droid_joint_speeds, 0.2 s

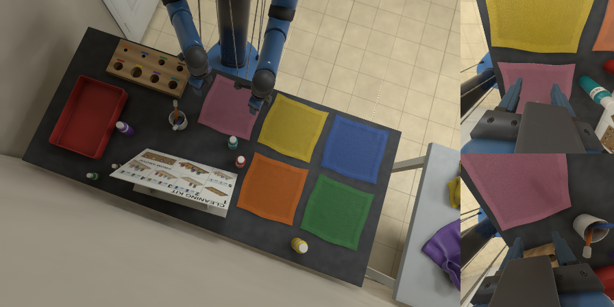R joints -28 0 110 0 -110 -41, 388 -54 137, 0 0 -100, 93 -36 0, 60. L joints -6 0 108 0 -108 75, 429 180 125, 0 0 -100, 94 -35 0, 60. Torso joints 785. Base. Camera 832 134 1188, -17 -3 -98, -16 99 0

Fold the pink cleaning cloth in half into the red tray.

[-0.13, 0.01, -0.20, -0.01, 0.18, -0.50, 0.36, -0.08, -0.06, -0.14, -0.02, 0.19, 0.72, 0.36, 0.000, 0.000, 0.000, 0.00]
